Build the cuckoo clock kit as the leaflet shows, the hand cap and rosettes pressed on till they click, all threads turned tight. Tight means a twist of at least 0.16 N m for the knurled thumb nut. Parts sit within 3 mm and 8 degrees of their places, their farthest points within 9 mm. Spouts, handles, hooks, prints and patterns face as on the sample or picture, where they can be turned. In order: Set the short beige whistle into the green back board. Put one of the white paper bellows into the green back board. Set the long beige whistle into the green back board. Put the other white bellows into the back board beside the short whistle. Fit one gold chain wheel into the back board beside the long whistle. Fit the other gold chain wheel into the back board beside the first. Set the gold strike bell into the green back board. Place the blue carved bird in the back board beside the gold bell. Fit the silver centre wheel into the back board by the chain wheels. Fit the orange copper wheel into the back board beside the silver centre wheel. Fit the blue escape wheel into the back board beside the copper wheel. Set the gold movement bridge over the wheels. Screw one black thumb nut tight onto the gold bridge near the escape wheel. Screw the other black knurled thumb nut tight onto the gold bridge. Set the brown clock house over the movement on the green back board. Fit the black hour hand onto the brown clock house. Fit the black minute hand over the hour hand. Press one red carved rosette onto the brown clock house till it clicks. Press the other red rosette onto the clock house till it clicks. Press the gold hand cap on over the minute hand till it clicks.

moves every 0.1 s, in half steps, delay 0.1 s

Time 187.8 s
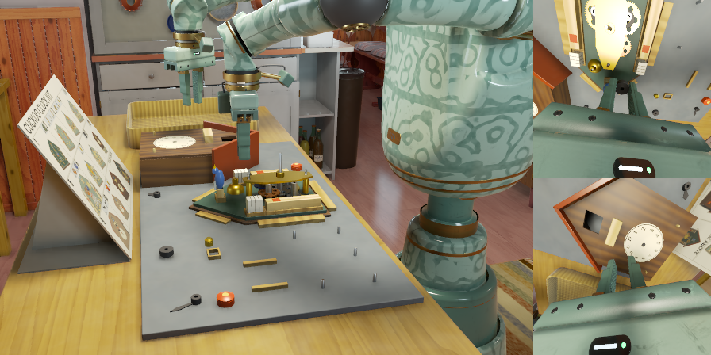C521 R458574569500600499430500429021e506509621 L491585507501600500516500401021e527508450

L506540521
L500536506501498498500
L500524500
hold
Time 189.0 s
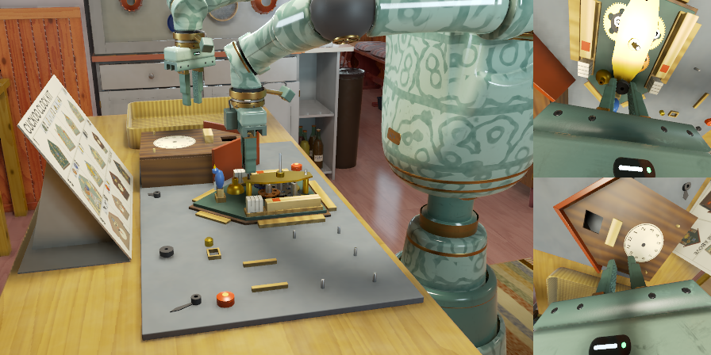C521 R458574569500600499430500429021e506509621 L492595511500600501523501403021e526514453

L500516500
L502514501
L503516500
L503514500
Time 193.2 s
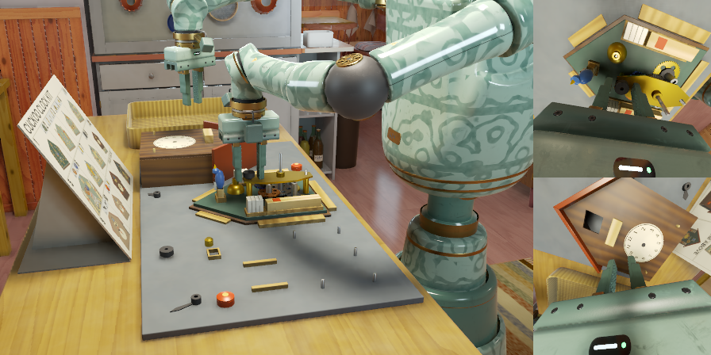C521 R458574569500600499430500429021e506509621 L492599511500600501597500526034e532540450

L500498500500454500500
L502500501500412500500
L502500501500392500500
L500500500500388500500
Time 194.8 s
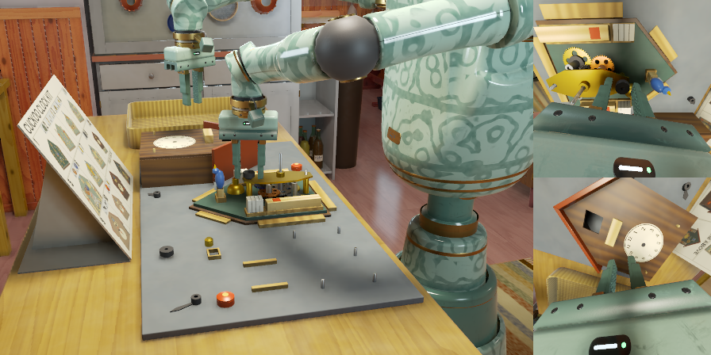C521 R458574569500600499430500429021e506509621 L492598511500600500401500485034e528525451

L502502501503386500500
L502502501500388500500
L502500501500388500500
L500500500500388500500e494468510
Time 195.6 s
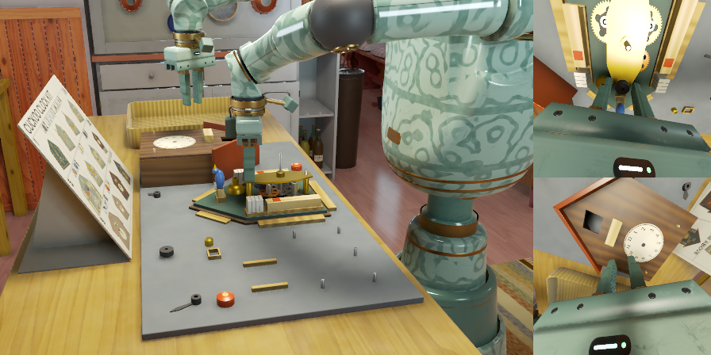C521 R458574569500600499430500429021e506509621 L492599511500600500515500401034e526516453

L500500500501388498500
L500502500500386500500
L502502501500388500500
L502500501502396501500e497466519
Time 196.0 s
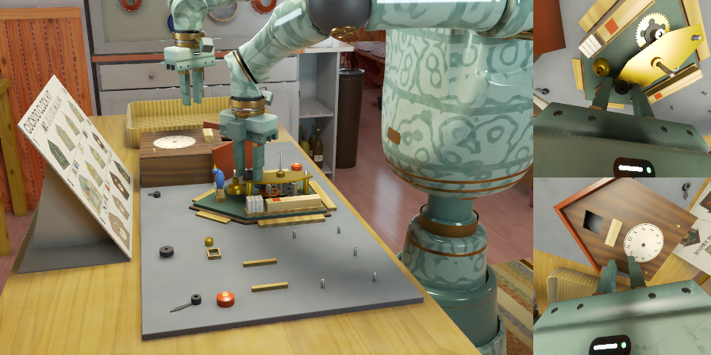C521 R458574569500600499430500429021e506509621 L492599511501600500589500454034e526510457

L502500501502432501500
hold
L501502498
L501502498500500500496
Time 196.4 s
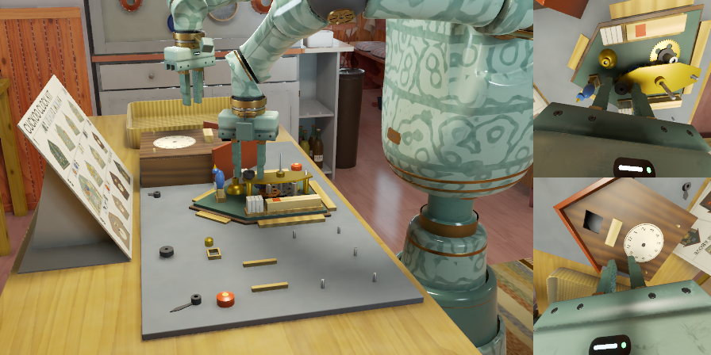C521 R458574569500600499430500429021e506509621 L492598511500600501598500482034e526507458

hold
L502502501500500500496
hold
L500502500500502500496
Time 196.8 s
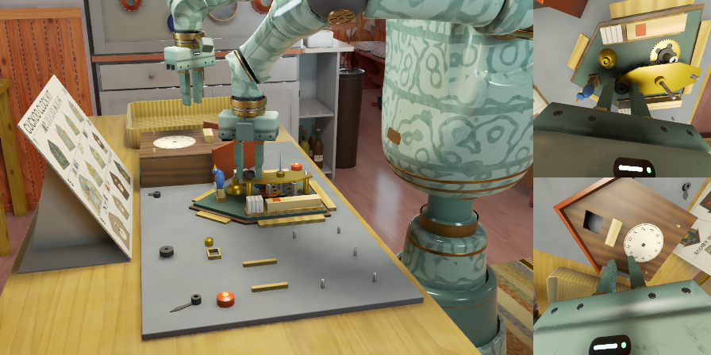C521 R458574569500600499430500429021e506509621 L492598511500600501598500482026e526507458

hold
L501502498500500500496
hold
L501502498500508500496
L501502498500546500500
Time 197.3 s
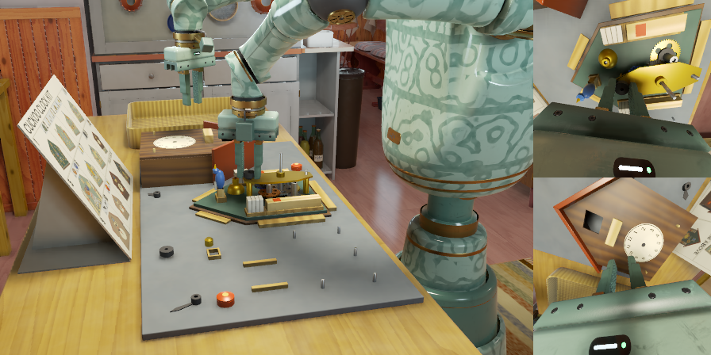C521 R458574569500600499430500429021e506509621 L492598511500600501598500481023e526507458

L501502498500588500505
L501502498498608499500
L500502500497612500500
L500502500499614502500
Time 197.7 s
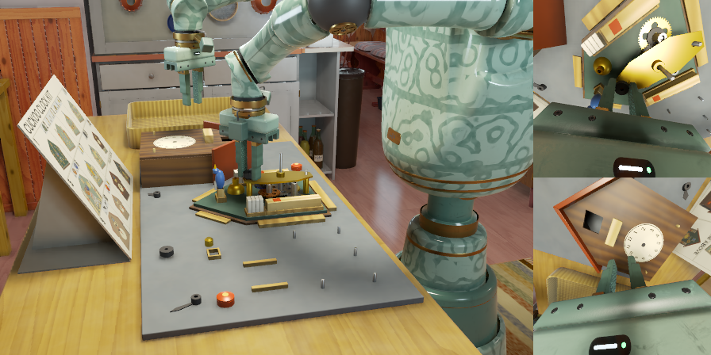C521 R458574569500600499430500429021e506509621 L492598511500600500568500427023e526513455

L500502500500614500500
L500502500500614500500
L500502500500614500500
L500502500500612500500
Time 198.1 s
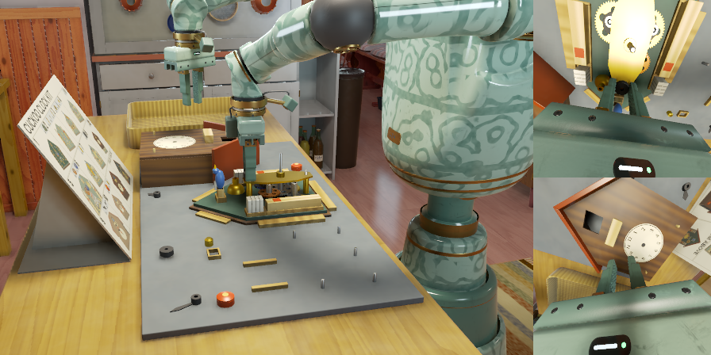C521 R458574569500600499430500429021e506509621 L492598511500600500502500400022e527517453

L499502502500612500500
L499502502500612500500
L499502502499612502500
L502502501499612502500
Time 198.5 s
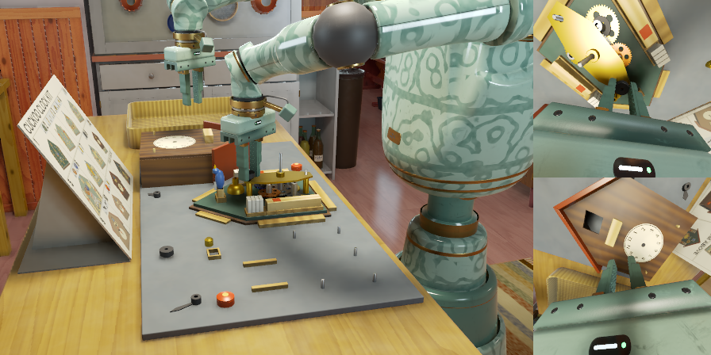C521 R458574569500600499430500429021e506509621 L492598511500600501420501440022e528524451

L502502501500612500500
L502502501500614500500
L502502501500614500500
L502502501500614500500
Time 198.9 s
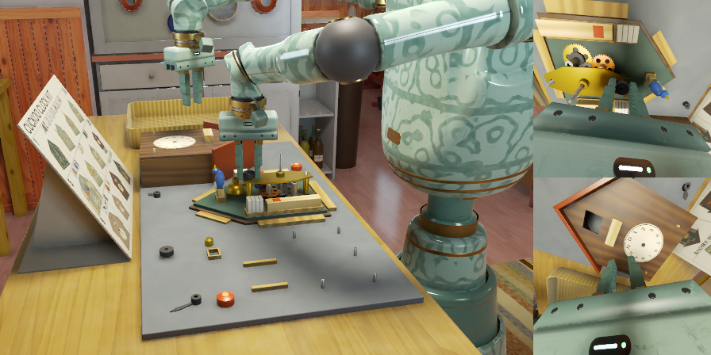C521 R458574569500600499430500429021e506509621 L492598511500600501402500518022e529529450

L503502503500614500500
L504502501500612500500e503510500
L504502501500614500500
L504502501500614500500
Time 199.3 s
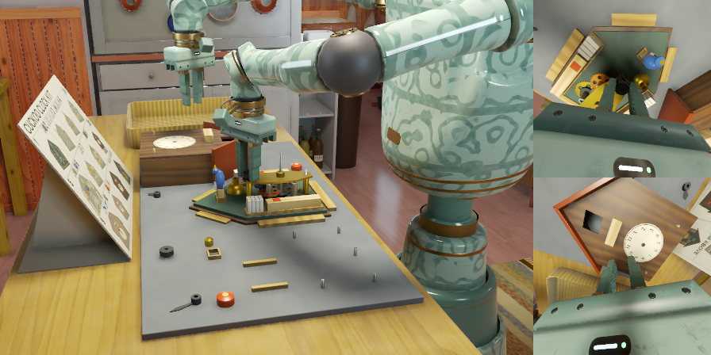C521 R458574569500600499430500429021e506509621 L492598511500600501439500579022e529531450

L504502501499614502500
L503502500500614500500
L504502498498614499500
L504502498498614499500
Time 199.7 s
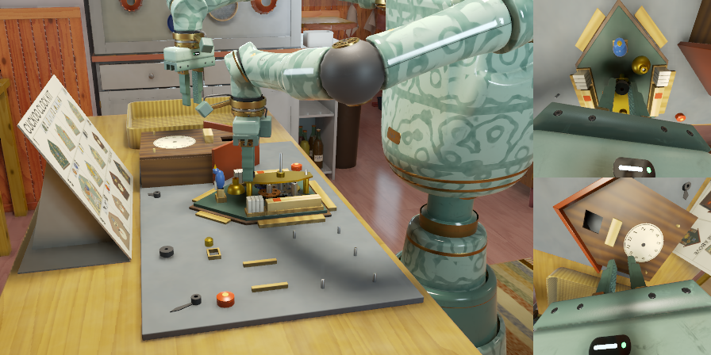C521 R458574569500600499430500429021e506509621 L492598511500600501528499596022e531536450

L504502498498614499500
L504502498500614500500
L503502497500604500500
L503502497499566502500
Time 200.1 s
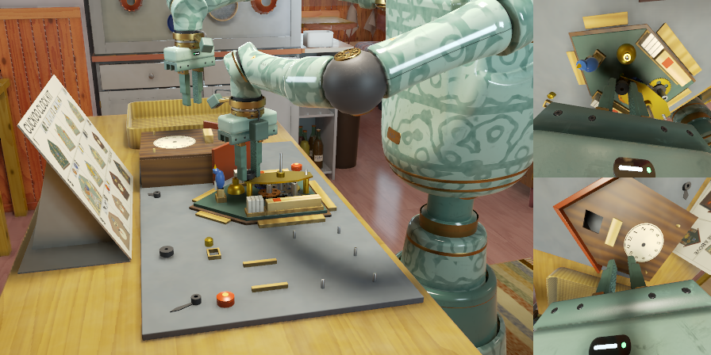C521 R458574569500600499430500429021e506509621 L492598512500600501585499552022e532539451

L503502497497526500500
hold
hold
L503502497500498500511
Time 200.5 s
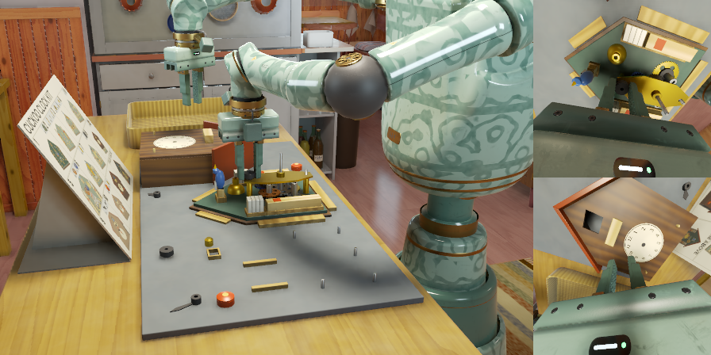C521 R458574569500600499430500429021e506509621 L492598512500600501597500524022e532540451

hold
hold
hold
L502502501500492500500
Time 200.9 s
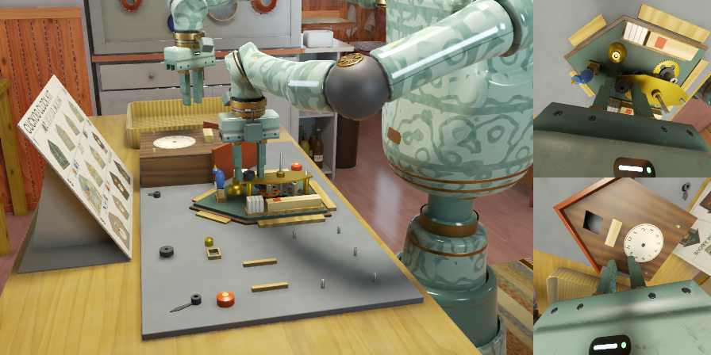C521 R458574569500600499430500429021e506509621 L492598511500600501597500525033e532540450

L500502500500454500500
L500500500500412500500
L502500501500390500500
L502502501500386500500
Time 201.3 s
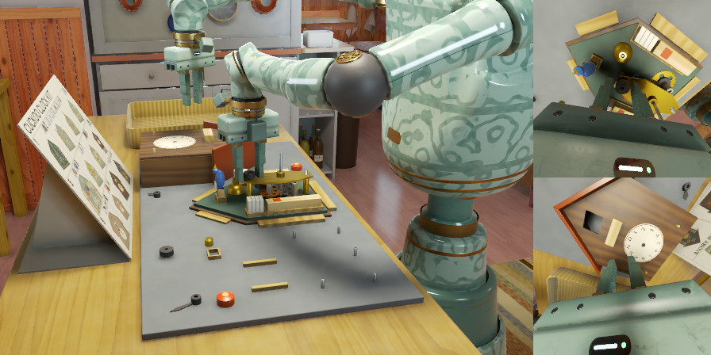C521 R458574569500600499430500429021e506509621 L492598511500600500577500564033e531538450

L500502500500388500500
L501502498500386500500
L500500500500386500500
L502502501500386500500
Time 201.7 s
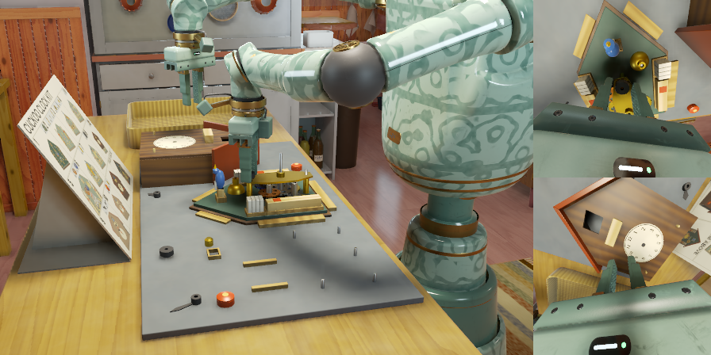C521 R458574569500600499430500429021e506509621 L492599511501600500505500600033e530535450

L502500501502386501500
L503502500502386501500
L501500498500386500500
L500500500500388500500e492472504
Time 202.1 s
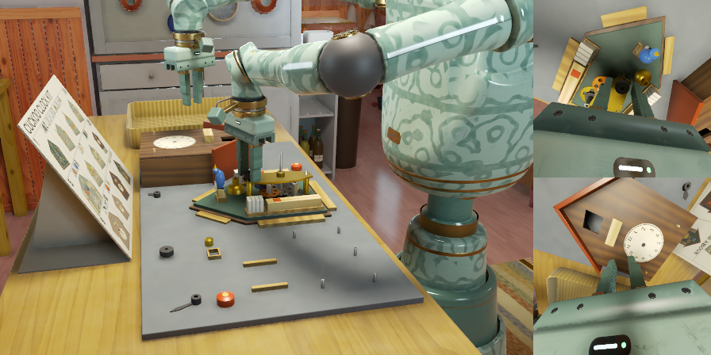C521 R458574569500600499430500429021e506509621 L492599511500600501429499570033e529531450

L500502500500388500500
L502502501501388498500
L502500501501388498500
L500500500500386500500
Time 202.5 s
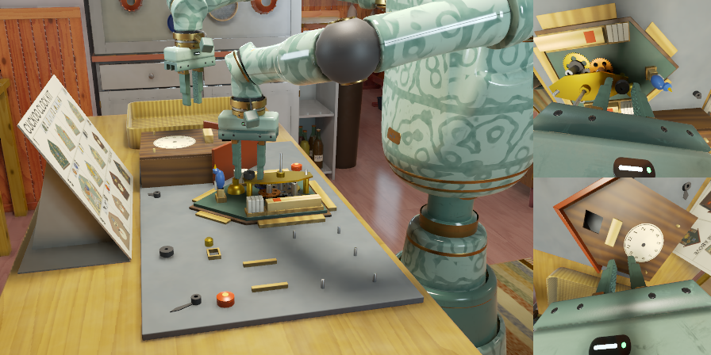C521 R458574569500600499430500429021e506509621 L492598511500600501400501495033e528526451

L500502500500386500500
L502502501500386500500
L500500500500388500500
L500500500502388501500
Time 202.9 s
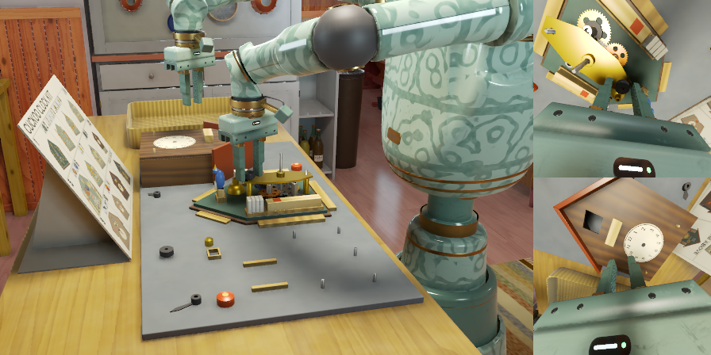C521 R458574569500600499430500429021e506509621 L492598511500600500437500422033e527521452

L502502501502388501500e495468509
L503502500500386500500
L501500498501386498500
L502502501503388500500
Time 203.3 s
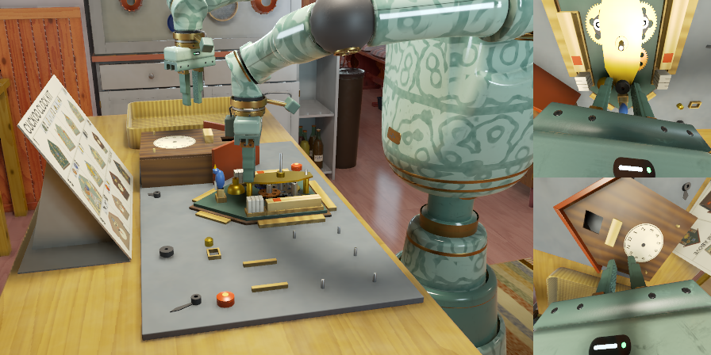C521 R458574569500600499430500429021e506509621 L492598511500600500515500401033e526515454

L500502500500388500500
L502502501500386500500
L500500500500386500500
L502500501502394501500
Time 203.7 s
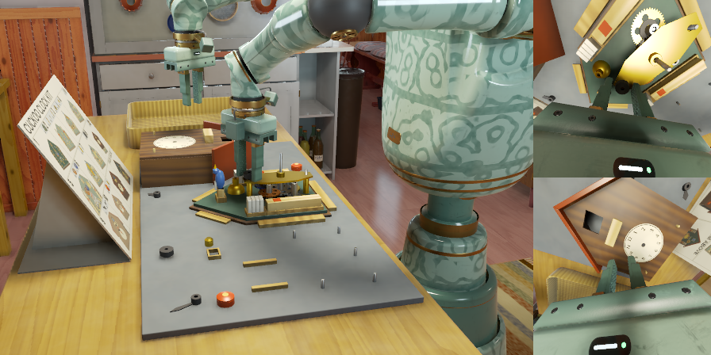C521 R458574569500600499430500429021e506509621 L492599511500600500583500445033e526510457

L500500500502434501500
L502502501500474500500
L503502500
L501502498500500500496
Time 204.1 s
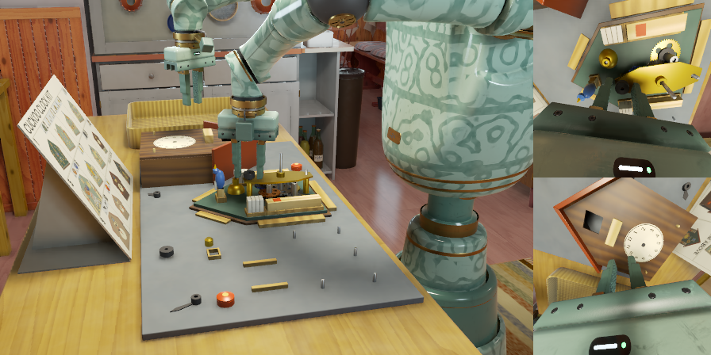C521 R458574569500600499430500429021e506509621 L492598511500600500598500483033e526508458

hold
L500502500500502500496
L502502501500502500496
hold
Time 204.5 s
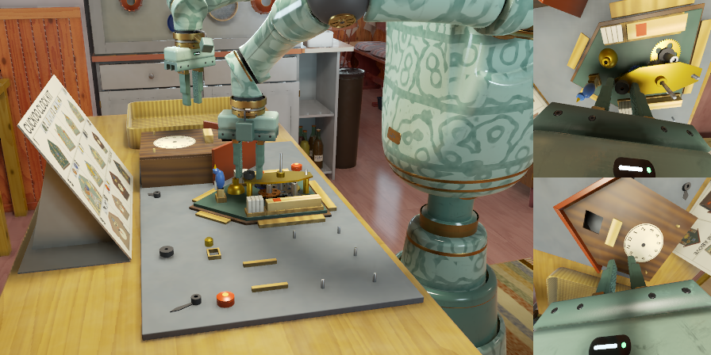C521 R458574569500600499430500429021e506509621 L492598511500600500598500482029e526508457

L502502501500500500496
hold
L500500500500500500496
hold
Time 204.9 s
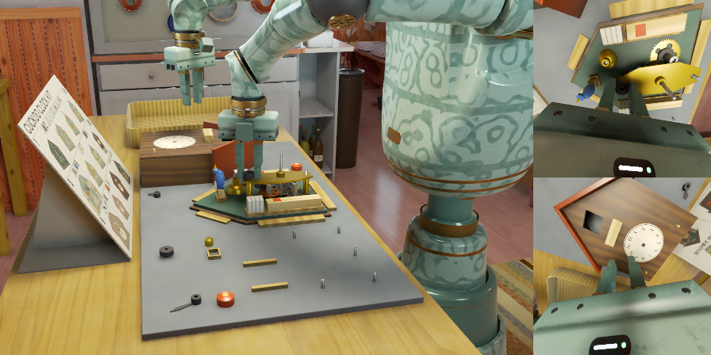C521 R458574569500600499430500429021e506509621 L492598511500600500598500482022e526508458

L500500500500500500496
L501500498500508500505
L501500498500546500500
L501500498500588500500
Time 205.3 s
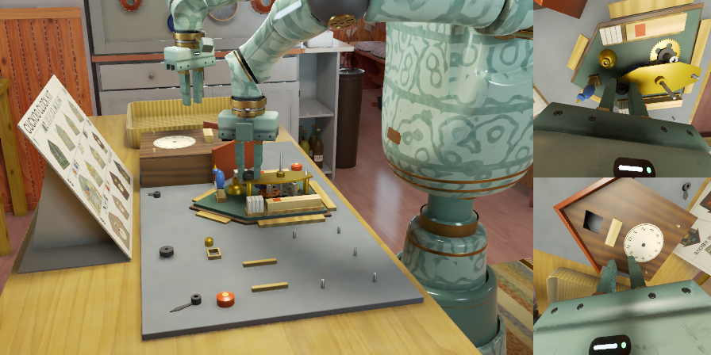C521 R458574569500600499430500429021e506509621 L492598511500600500597500476021e526509457

L500500500500608500500e502518488
L500502500500612500500
L498502499499614502500
L498502499499612502500
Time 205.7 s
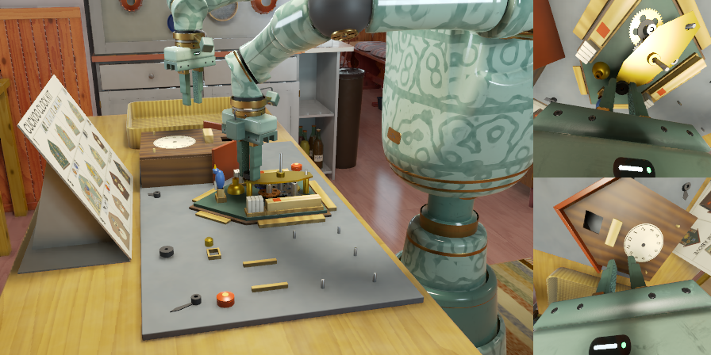C521 R458573569500600499430500429021e506509621 L493598511501600501560500420021e526513455

L498502499500612500500
L500502500500614500500
L499502502500612500500
L499502502499612502500
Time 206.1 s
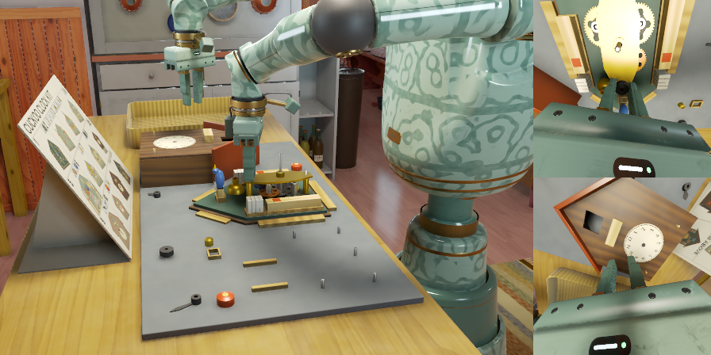C521 R458574569500600499430500429021e506509621 L492598511501600501470501405021e527520452

L499502502499612502500
L500502503500614500500
L500502503500614500500
L502502501500614500500
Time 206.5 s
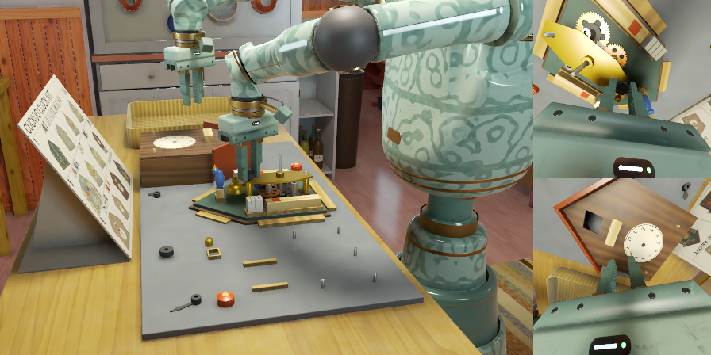C521 R458574569500600499430500429021e506509621 L492598511500600500410501457021e528525451

L502502501500614500500
L503502503500612500500
L503502503500612500500
L503502503500614500500
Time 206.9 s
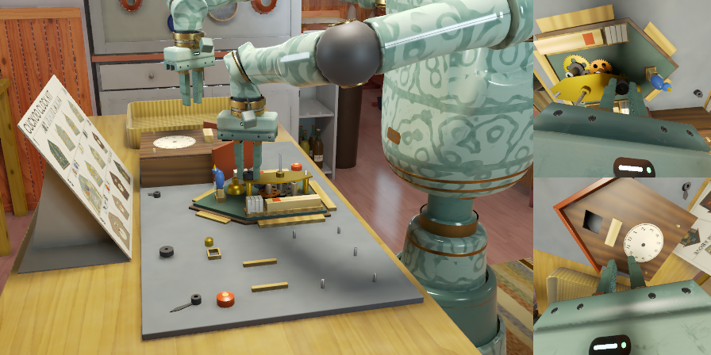C521 R458574569500600499430500429021e506509621 L492598511500600501407500538021e529530450

L504502501500614500500
L504502501500614500500
L504502501499614502500
L504502501499614502500
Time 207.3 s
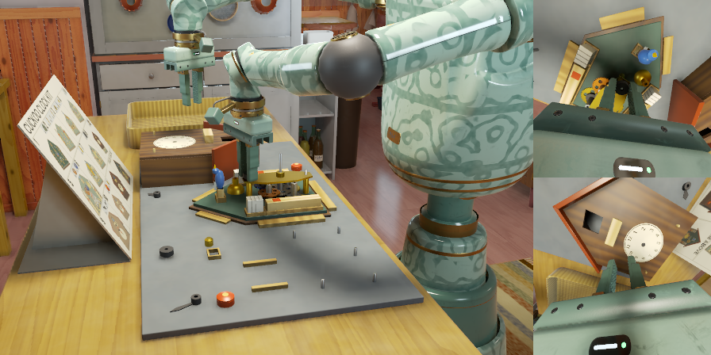C521 R458574569500600499430500429021e506509621 L492598511500600501457500590021e530533450

L506502500500614500500
L506502500498614499500
L506502500498614499500
L504502498498614499500
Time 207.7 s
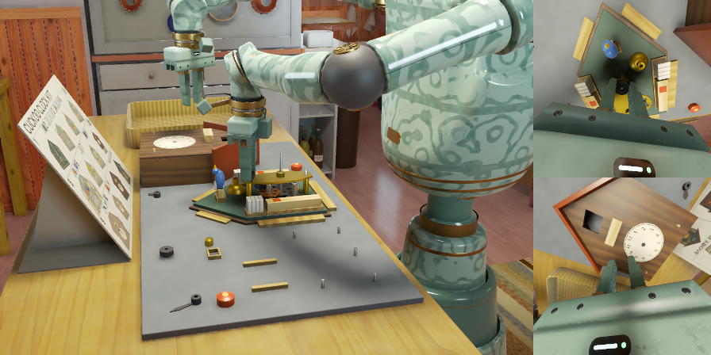C521 R458574569500600499430500429021e506509621 L492598511500600501548500588021e531538450

L504502498498614499500
L505502497498604499500
L504502495498568499500
hold
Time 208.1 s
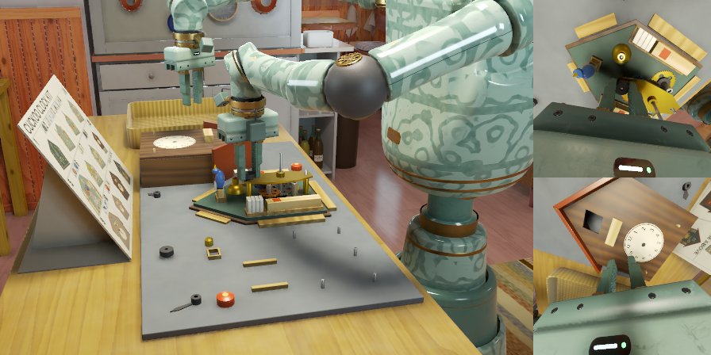C521 R458574569500600499430500429021e506509621 L492598512500600501595500530021e532541451

hold
hold
L504502495498500499513
hold
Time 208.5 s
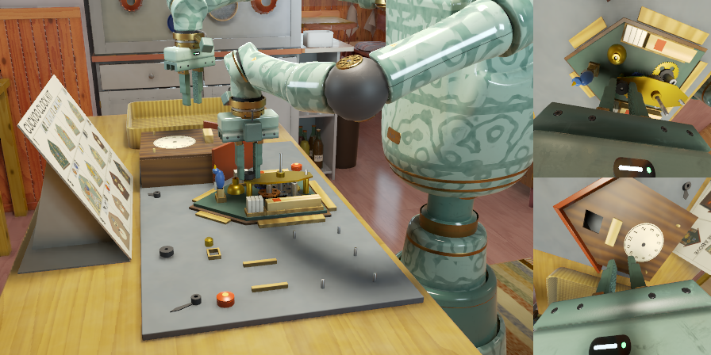C521 R458574569500600499430500429021e506509621 L492598511500600501597500525033e532541451

hold
hold
L500502503500474500500
L500500503500430500500
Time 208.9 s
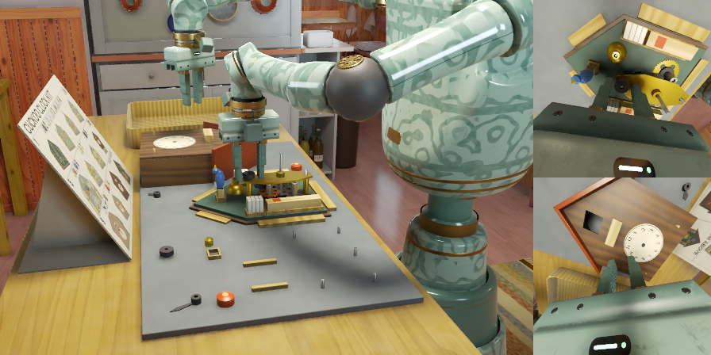C521 R458574569500600499430500429021e506509621 L492599511501600501595499532034e532541451

L500500500499400502500
L501502498500388500500
L502502501502386501500
L502502501502386501500
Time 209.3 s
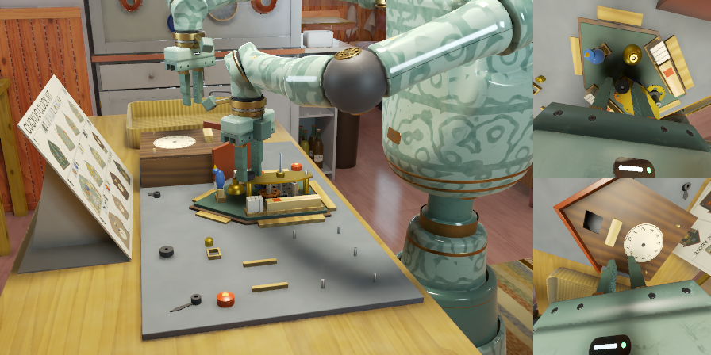C521 R458574569500600499430500429021e506509621 L492598511500600501545499589034e531537450

L502502501500388500500e491474498
L500500500500386500500
L500500500500386500500
L503500500500386500500
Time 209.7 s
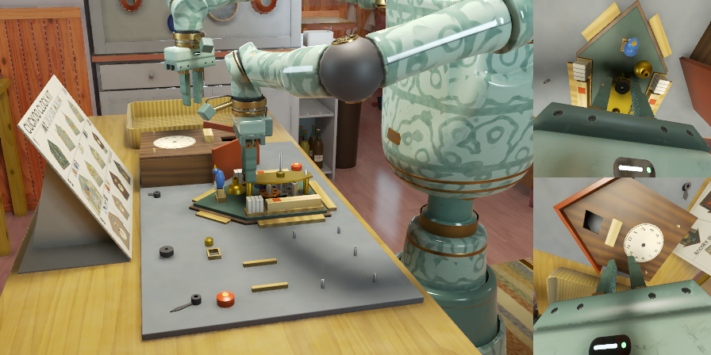C521 R458574569500600499430500429021e506509621 L492598511500600500464500593034e530533450

L503502500500386500500
L500502500500388500500
L500502500502388501500
L500500500502386501500
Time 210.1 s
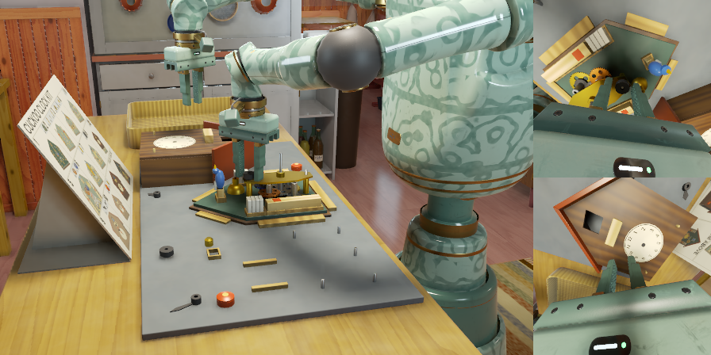C521 R458574569500600499430500429021e506509621 L492599511500600500407500536034e529529450

L500500500501386498500
L502502501501386498500
L502502501500388500500
L502500501500388500500
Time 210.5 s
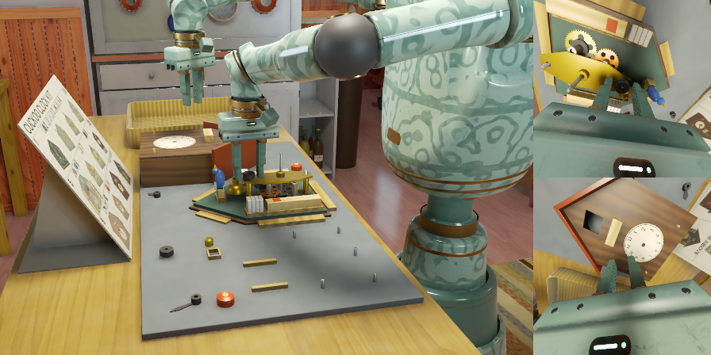C521 R458574569500600499430500429021e506509621 L492599511500600500411500455034e528525451

L500500500500388500500
L500502500502388501500e495468506
L502502501502386501500
L503500500501388498500
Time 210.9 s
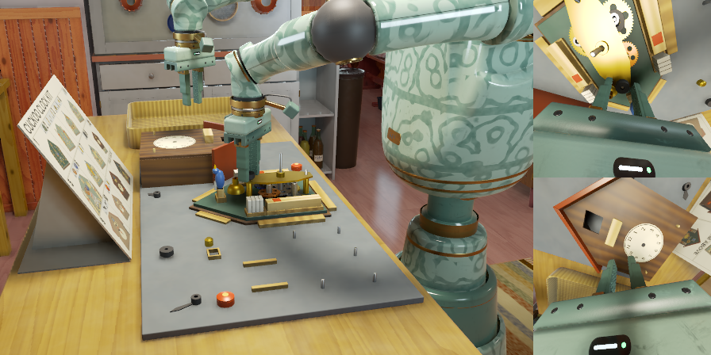C521 R458574569500600499430500429021e506509621 L492599511500600500474500403034e527519452

L501500498501388498500
L500500500500388500500
L502502501500388500500
L502502501502386501500
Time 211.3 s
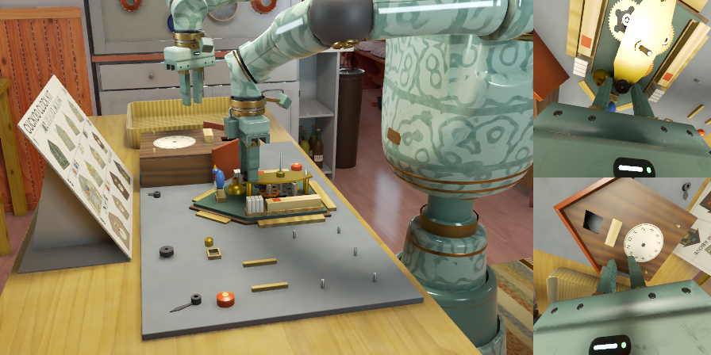C521 R458574569500600499430500429021e506509621 L492598511500600500554500416034e526514455

L500502500502388501500
L502502501500388500500
L502500501500412500500
L500500500500456500500
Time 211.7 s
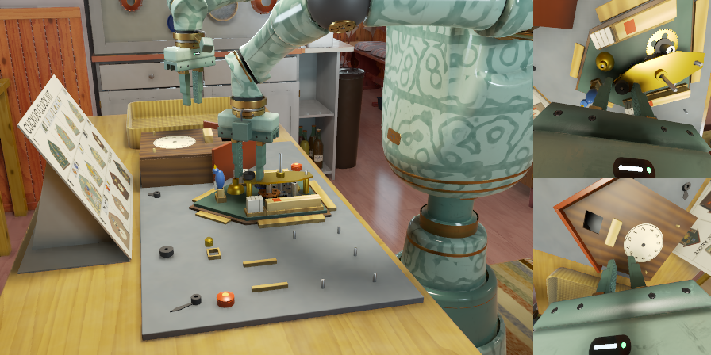C521 R458574569500600499430500429021e506509621 L492598511500600500597500477034e526509457

hold
hold
L503502500500502500496
hold
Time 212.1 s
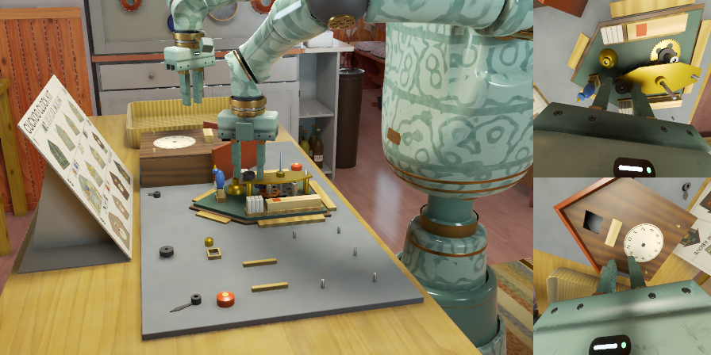C521 R458574569500600499430500429021e506509621 L492598511500600500598500482030e526508458

L500502500500500500496
L500502500
L502502501502500501496
hold
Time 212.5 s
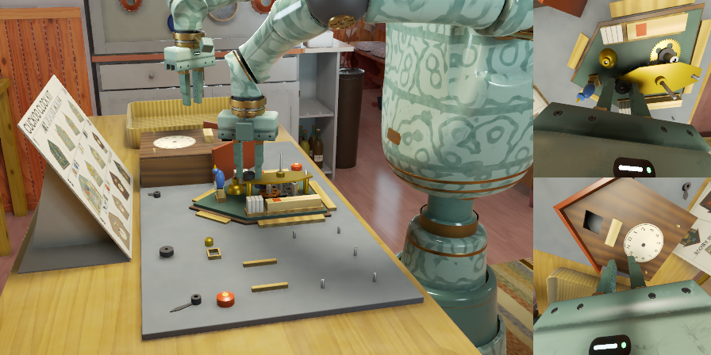C521 R458574569500600499430500429021e506509621 L492598511500600500598500482023e526508457

L502502501500500500496
hold
L502502501500522500496
L502502501500560500500
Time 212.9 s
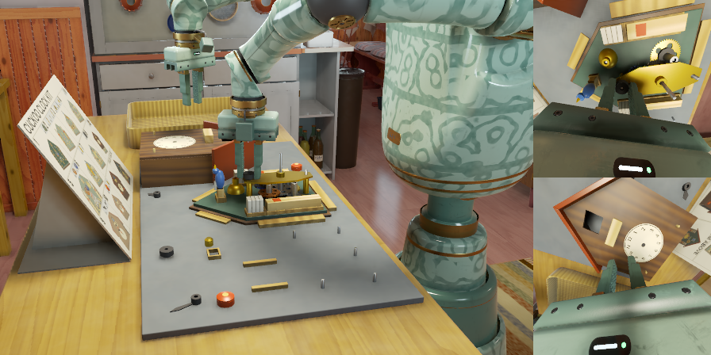C521 R458574569500600499430500429021e506509621 L492598511500600500597500476023e526509457

L500502500500586500505
L500502500500596500500
L500502500500598500500e501516493
L500502500500596500500
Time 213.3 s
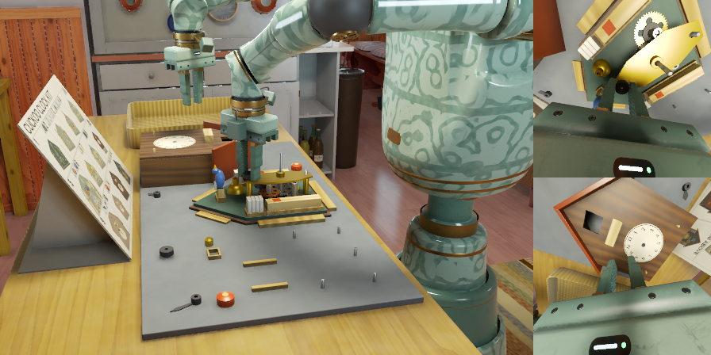C521 R458573569500600499430500429021e506509621 L492598511500600500562500421023e526513455

L500502500500576500500
L500502500500538500500
hold
hold
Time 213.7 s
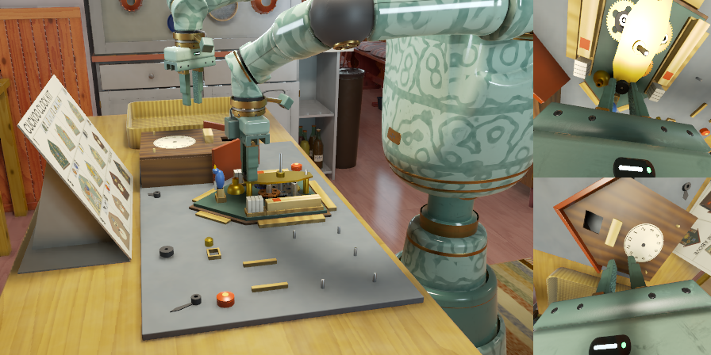C521 R458574569500600499430500429021e506509621 L492598511500600501531501405023e526515453

L500502500500546500500
L500502500497592500500
L500502500497610500500
L500502500500612500500
